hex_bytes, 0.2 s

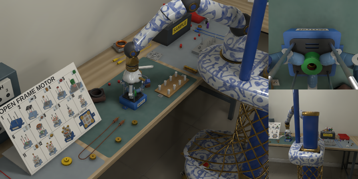R -8 1208 1521, 1 100 0, -93 1 -37, 29, tips 0 -25 131, 19 9 131, -19 9 131. Base. Camera 1257, 0 61 79, 100 0 0

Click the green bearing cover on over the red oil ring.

7FD7FD822800800800E6C800800800800800800800800800800800800
